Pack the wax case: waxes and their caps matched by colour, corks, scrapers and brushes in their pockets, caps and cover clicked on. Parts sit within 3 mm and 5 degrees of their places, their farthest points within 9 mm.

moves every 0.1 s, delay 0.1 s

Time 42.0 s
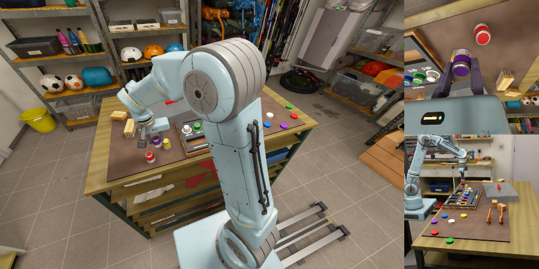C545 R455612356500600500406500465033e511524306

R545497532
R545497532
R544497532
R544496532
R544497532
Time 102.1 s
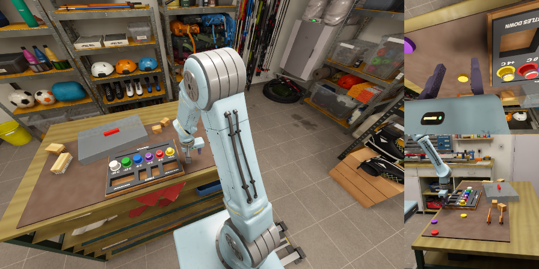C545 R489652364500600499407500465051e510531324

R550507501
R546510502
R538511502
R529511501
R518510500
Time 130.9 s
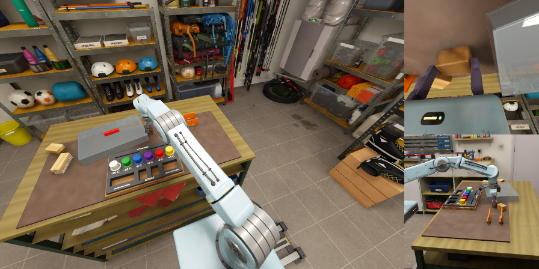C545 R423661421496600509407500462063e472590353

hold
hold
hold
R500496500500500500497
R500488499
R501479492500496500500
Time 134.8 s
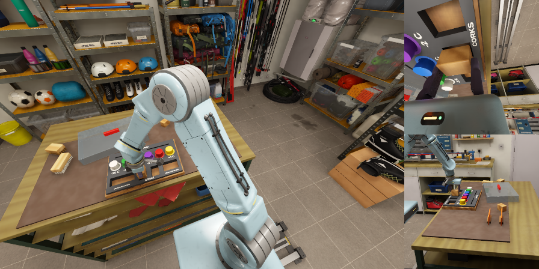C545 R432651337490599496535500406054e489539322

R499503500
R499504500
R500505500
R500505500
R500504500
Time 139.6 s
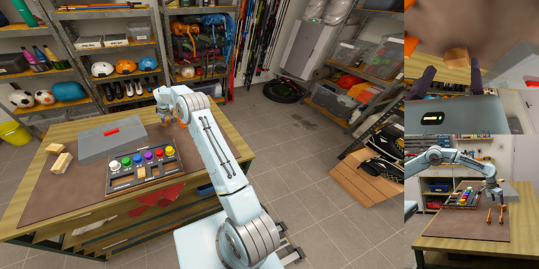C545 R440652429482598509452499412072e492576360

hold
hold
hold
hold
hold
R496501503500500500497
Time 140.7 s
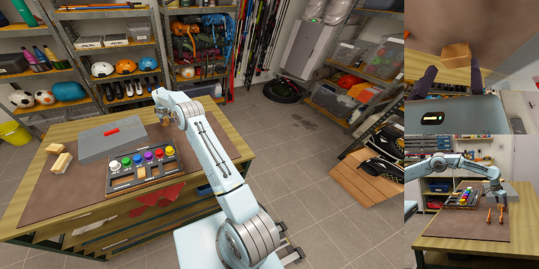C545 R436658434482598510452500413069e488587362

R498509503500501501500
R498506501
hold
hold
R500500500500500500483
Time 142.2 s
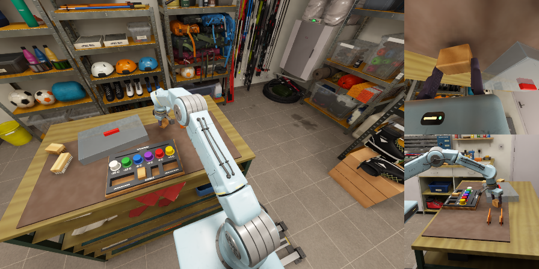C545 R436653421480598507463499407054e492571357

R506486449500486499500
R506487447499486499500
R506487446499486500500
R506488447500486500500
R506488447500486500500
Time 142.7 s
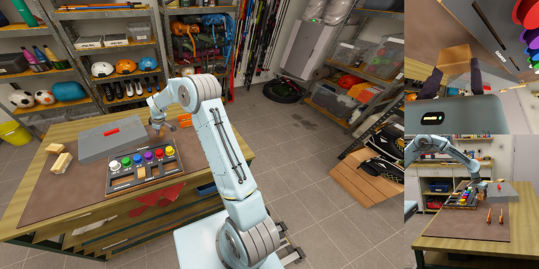C545 R439645392479598502488500401054e500549344

R505488448499486500500
R506488449499486499500
R506489448500486499500
R505492447500485500500
R506496447499485500500
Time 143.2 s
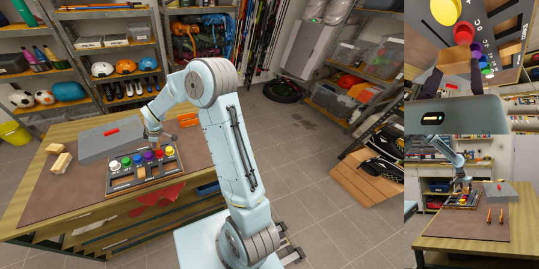C545 R443639363479598497516500401054e506536330

R505505452499487500500
R504517456500488500500
R503524468500491500500
R502525481499495500500
R501520491
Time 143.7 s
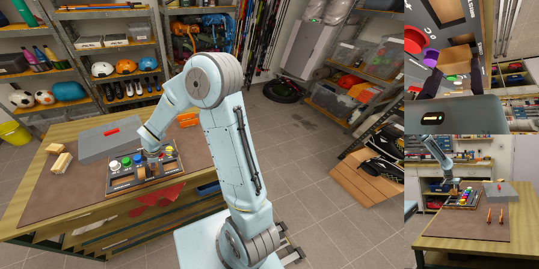C545 R445647343480598492535500406054e505535327

R500511497500499500500
R500504499
R501501500
hold
R500500500
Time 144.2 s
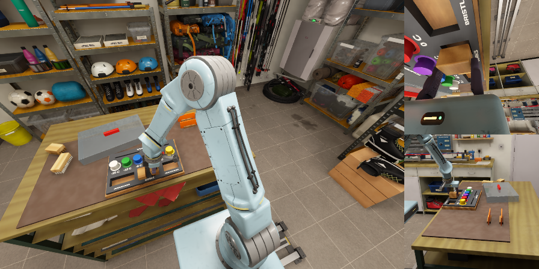C545 R445651342480598492535500406054e503536328

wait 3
R499501500
R499502501
R499503501
R499504500
R500505499
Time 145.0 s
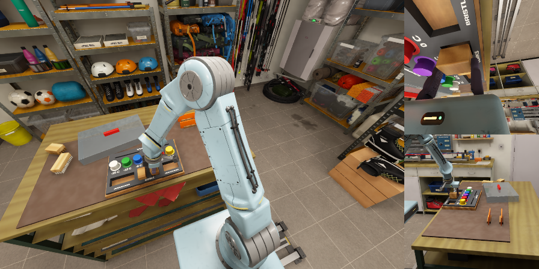C545 R445652342480598492535500406054e502537329

R500506500
R500505500
R500505500
R501505500
R500505500
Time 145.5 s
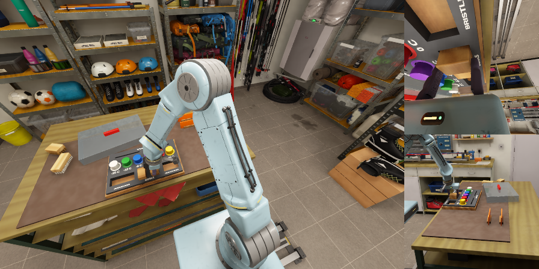C545 R445655342480598492535500406054e501538330

R500505500
R500505500
R500505500
R500505500
R500504500
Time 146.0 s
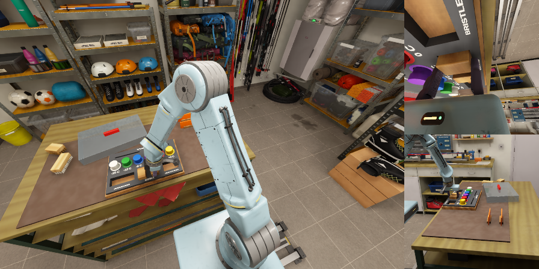C545 R445658342480598492535499406054e499540331

hold
hold
R500500500
hold
hold
hold
R500500500500500500508
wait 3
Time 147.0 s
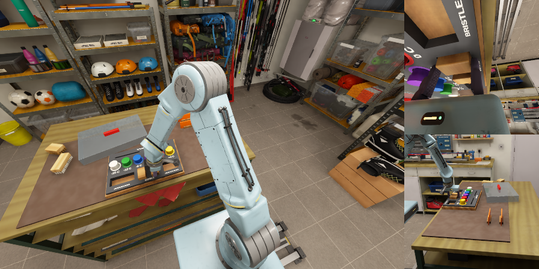C545 R445658342480598492535500406062e499540331

R500497500
R500490499
R503483502500500500506
R508477513500501499500
R514476527500501498500
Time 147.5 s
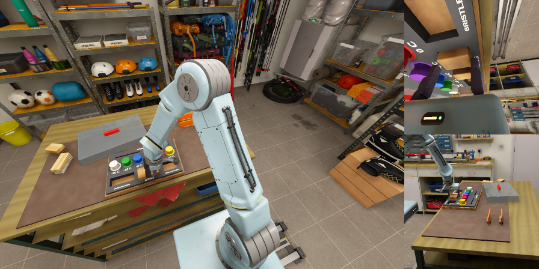C545 R446652343480598492535500406066e504536329

R520483537500500498500
R523490544501500497500
R524495546501500497500
R524497547501500497500
R525498547501500497500
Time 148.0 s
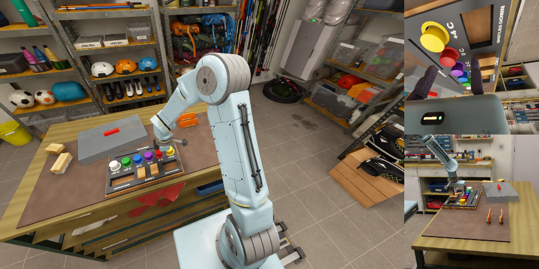C545 R457645365485599494535499406068e514538335

R524499547501500497500
R524499547501500497500
R524499547501500497500
R524499546501500497500
R524498546502500497500
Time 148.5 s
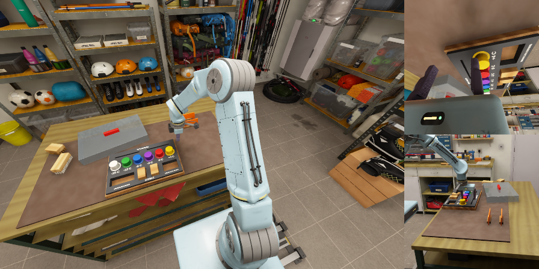C545 R470645391490599495535499406068e519545346

R523499546502500497500
R523499546501500497500
R524500547501500497500
R524501546501500497500
R522503543501500497500
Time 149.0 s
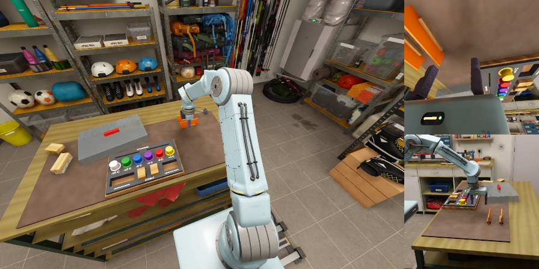C545 R484644417496600497535499406068e522556356

R520506539501500497500
R515509529
R509508519501500499500
R504506509
R501503502
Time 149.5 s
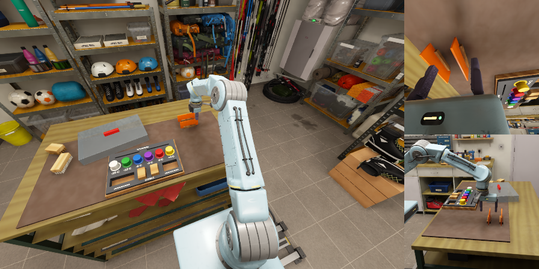C545 R492648433500600498535499406068e522567364

R500501500
hold
hold
hold
hold
R495502501500500500460
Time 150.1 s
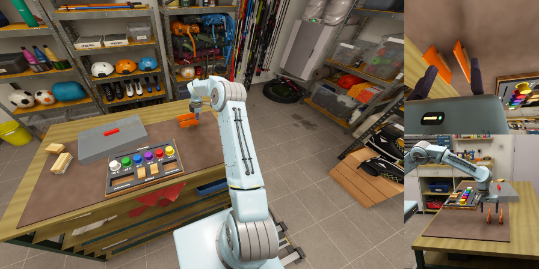C545 R492649434500600499535499406068e522567364

R488504502500500500460
R479507504500500500460
R474509505501500500461
R477513505
R483515504
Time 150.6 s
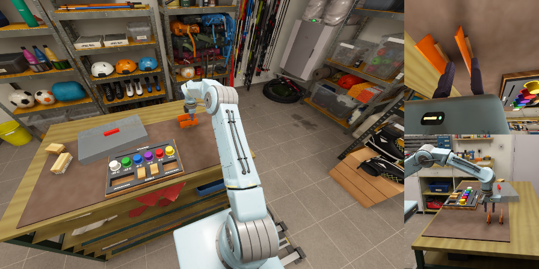C545 R482653436500600500535500406019e515573366

R491516503
R496515502
R499510501
R500506500
R500503500
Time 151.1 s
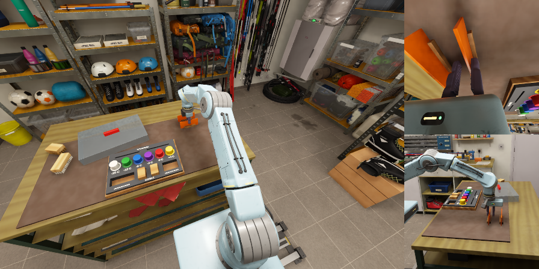C545 R479659436500600500535500406019e513578368

hold
hold
R500499500500499500480
hold
R500500500
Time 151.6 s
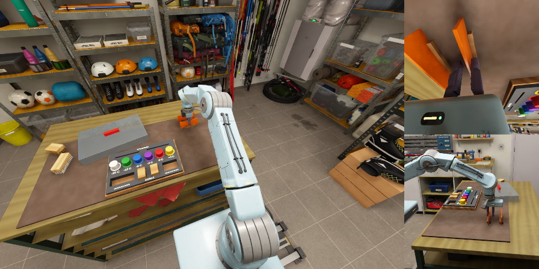C545 R479660436500600500536500407006e513578368

hold
hold
hold
R500499500
R500492500
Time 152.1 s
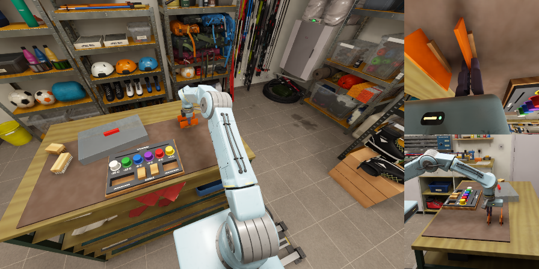C545 R479660436500600500535500407003e513578368

R498484498
R485481487
R470484475
R461489468
R460493466
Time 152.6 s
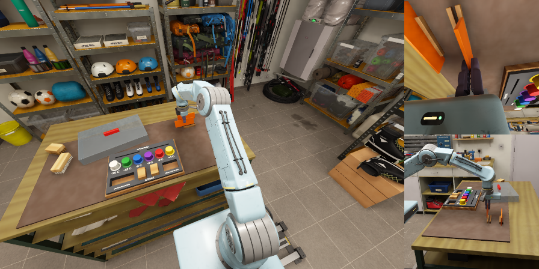C545 R468651427500600500536500407003e508569363

R458495465
R458496465
R458497466
R458497465
R458496465
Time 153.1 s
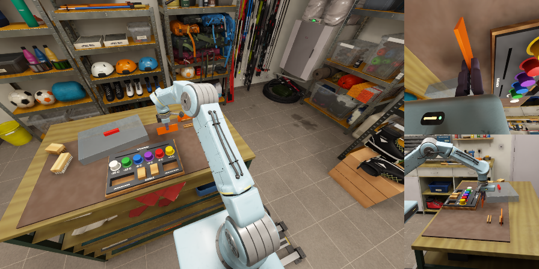C545 R445649408500600500536500407003e496563353

R458496465
R458496465
R458496465
R458497466
R458498466
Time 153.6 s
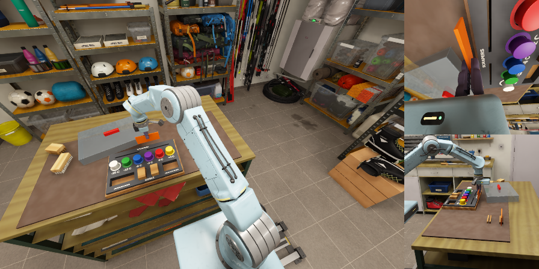C545 R421647388500600500536500407003e482562344

R460500466
R462502468
R469506474
R478508482
R487507490500501501500
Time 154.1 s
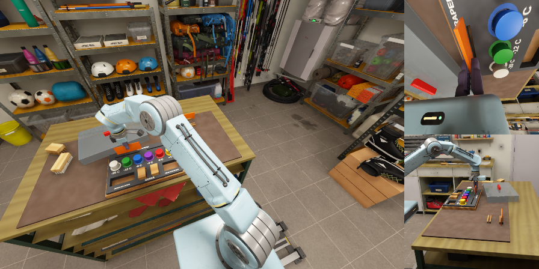C545 R403649373500600500536499407003e470566337

R495504497
R499501500500500500500
hold
hold
R501500500
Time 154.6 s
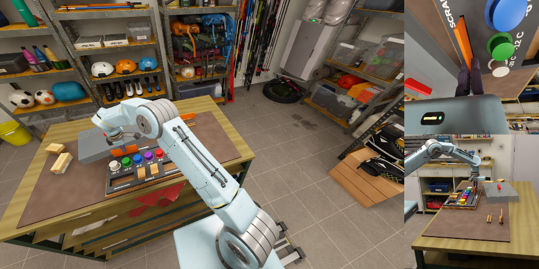C545 R402650372500600500535500406003e469567337

hold
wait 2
R500501500
R499502500
R499504500
R500504500
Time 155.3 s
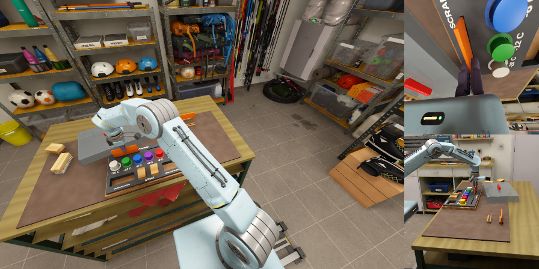C545 R402651372500600500535500406003e469568337

R500505500
R500505500
R500505500
R500505500
R500505500
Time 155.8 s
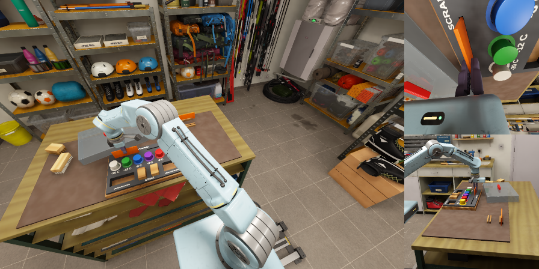C545 R402654372500600500535500406003e468569337

R500505500
R500505500
R500505500
R500505500
R500505500
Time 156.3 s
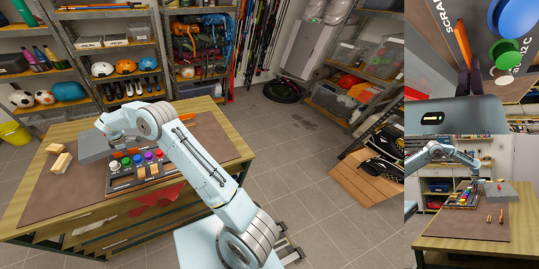C545 R402657372500600500535500406003e468570338

R500504500
hold
hold
hold
R500500500
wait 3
R500500500500500500510
R500500500500500500509
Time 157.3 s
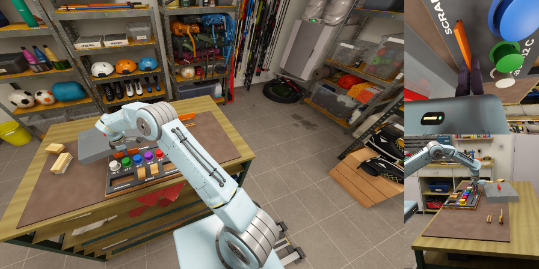C545 R402658372500600500535500406003e468571338

hold
hold
hold
R500499498
R501498497
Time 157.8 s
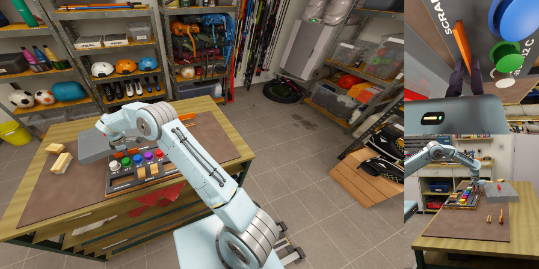C545 R402657371500600500535500406015e468570338

R501492497
R501485499
R506480505
R514479512501500500540
R525484522501500500540
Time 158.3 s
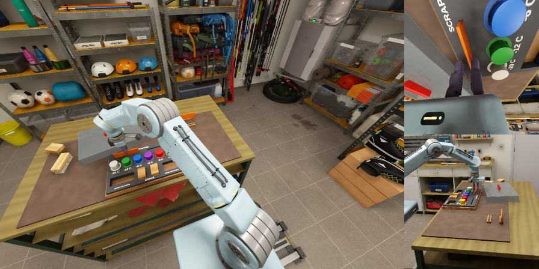C545 R405649373500600500535500406015e471565337

R534491530501500501540
R538496536502500501540
R540498536502500501532
R538498535502500500500
R539498536502500500500
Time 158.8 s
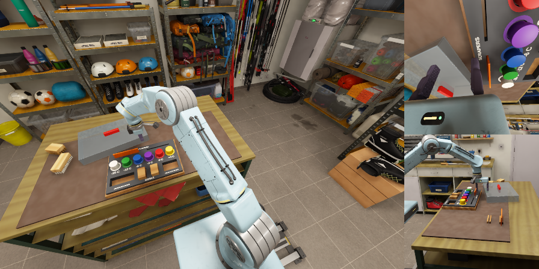C545 R425646392498600503535504406068e485560344

R539499535502500501500
R540500535502500501500
R540499536502500500500
R539499536502500500500
R538499535502500501500
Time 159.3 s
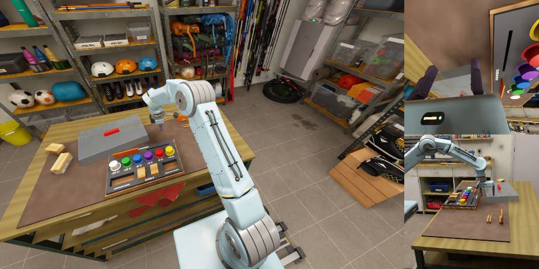C545 R446646411497600507535508407068e498560352

R539499536502500501500
R540499536502500501500
R539500535502500500500
R539500536502500500500
R538501536502500501500
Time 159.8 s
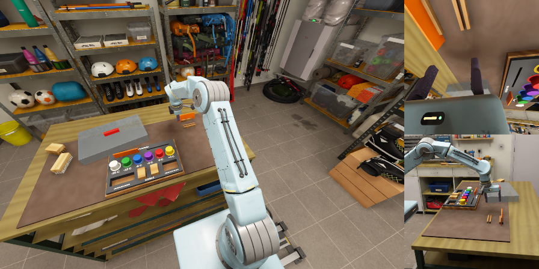C545 R468646431496599511535511407068e509565360

R538502535502500501500
R536504532502500501500
R528507526
R521509519501501500500
R511508511501500500500
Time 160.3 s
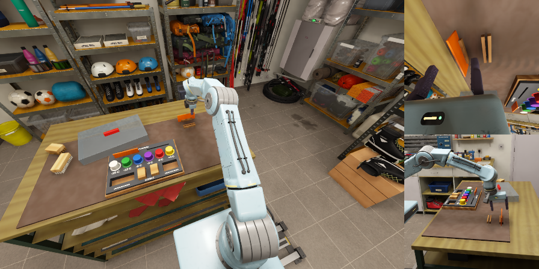C545 R485649447494599513534514407068e518574367

R505505505
R501502501
hold
hold
hold
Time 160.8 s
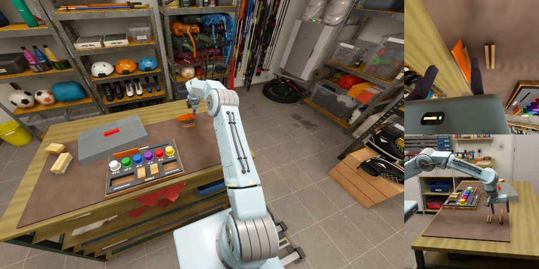C545 R486650448494599514535515407068e518575368

hold
R495501501500500500460
R488503503500500500460
R479506505500500500460
R474508506500500500469
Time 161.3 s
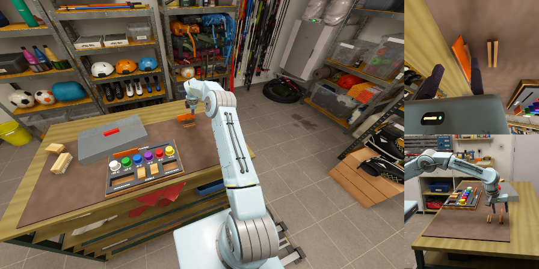C545 R481651450494599514534515407041e515579369

R476510506
R482513506
R490514506
R495515505
R499511503
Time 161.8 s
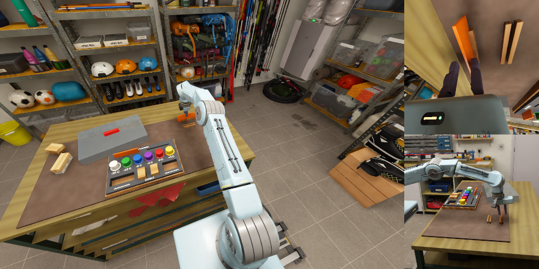C545 R473658453494599514535515407024e508591372

R500506501500500500488
R500502498
R501501497
R502500498
R501500499
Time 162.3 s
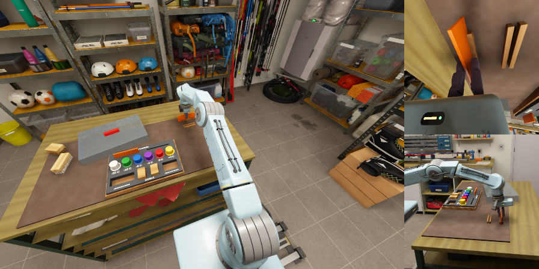C545 R473660452494599514535515407012e508590372

hold
R500499500501500500488
hold
R500500500
hold
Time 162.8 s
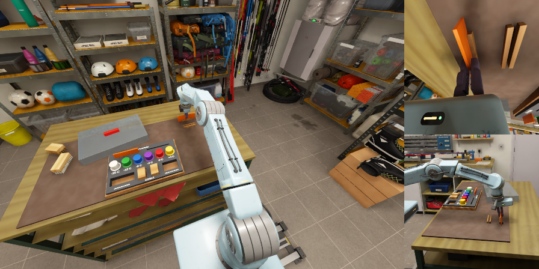C545 R473660452494599515535516407004e508590371

R500501499
hold
R500500499
R501493498
R500485494500500500500
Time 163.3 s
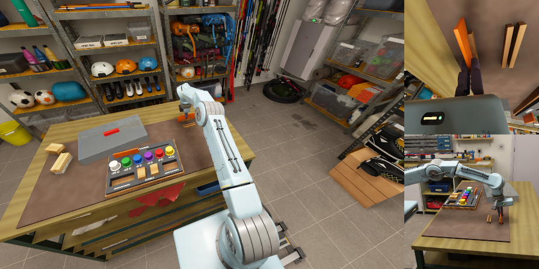C545 R473659452495599513535514407003e508590371

R492478480500500500500
R484478464499500499500
R478488456497500499500
R476492454496500499500
R475493452496500499500
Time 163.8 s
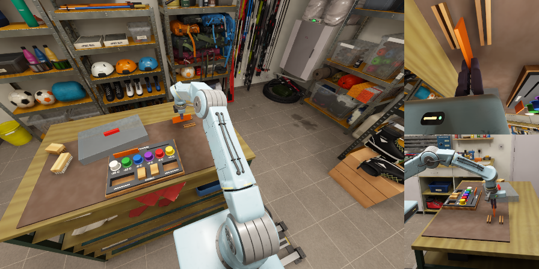C545 R464651434496599510535511407003e506570363

R474494453497500499500
R475495454497500499500
R475495452496500499500
R475496452496500499500
R474497453497500498500
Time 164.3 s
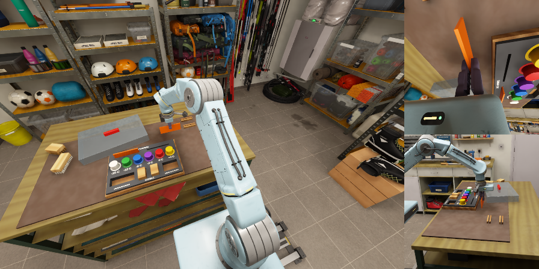C545 R451648407498600504535505406003e500557351

R475499455497500498500
R477501457497500499500
R482505466
R488507476498500500500
R494506487
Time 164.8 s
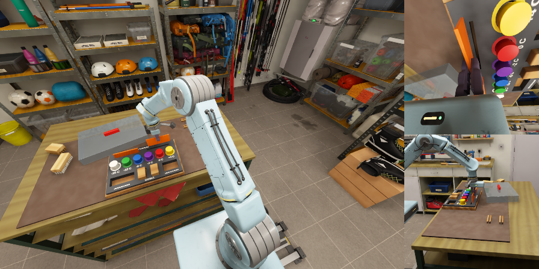C545 R440649387500600500535500406003e493553343

R497504496
hold
hold
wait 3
R500501500
R500502500
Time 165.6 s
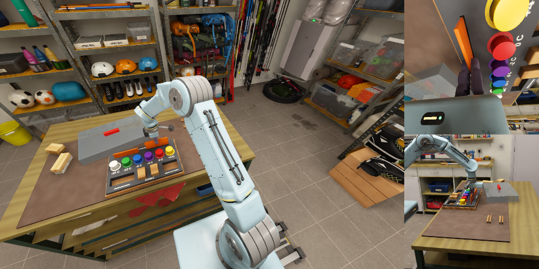C545 R439650386500600500535500406003e493553343

R500503500
R500504500
R500505500
R500505500
R500504500
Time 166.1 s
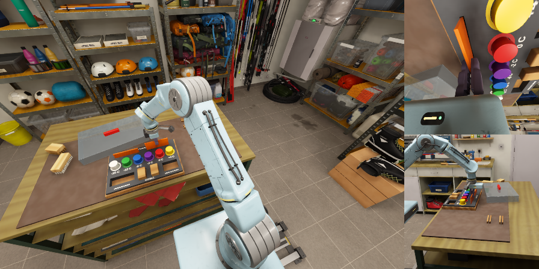C545 R439653386500600499535500406003e492554344

R500504500
R500505500
R500505500
R500505500
R500505500
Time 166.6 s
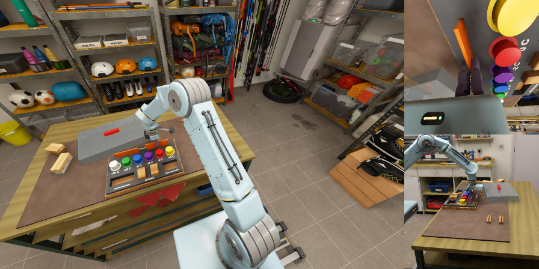C545 R439655386500600500535500406003e491555345

R500505500
R500505500
R500503500
hold
hold
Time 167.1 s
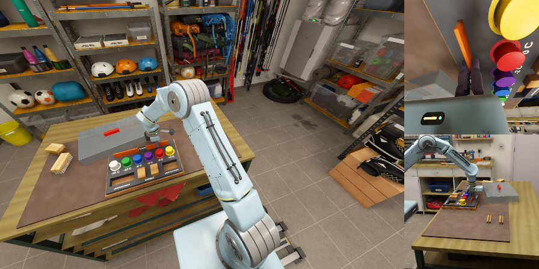C545 R439657386500600500535500406003e491556345

R500501500500500500510
R500501500500500500509
R500501500
hold
R500499499
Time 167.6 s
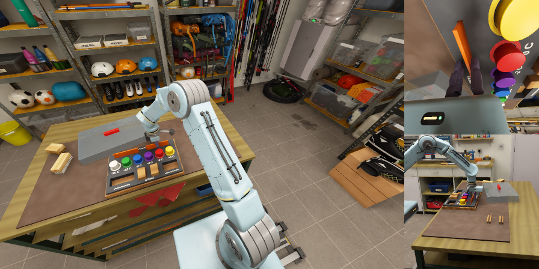C545 R439658386500600500535500406015e491556345

R501498497
R501494496
R501490498
R500483500
R500475500
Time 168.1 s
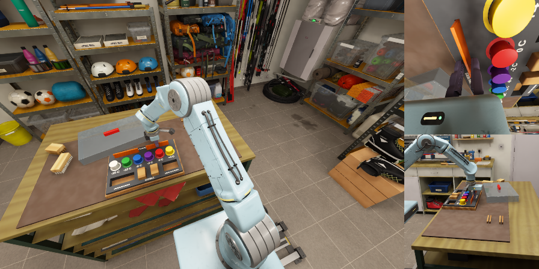C545 R439653384500600500535500406015e492553343

R500473500
R500480500
R500489500
hold
hold
